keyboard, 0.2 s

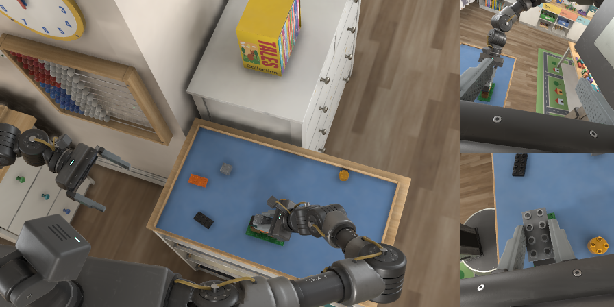R -118 1491 448, -65 73 23, 34 0 94, 31. L -445 1088 430, 87 28 -41, -40 -11 -91, 110. Camera 1615, -13 90 41, 99 15 0

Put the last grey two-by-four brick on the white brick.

R> f2 x30
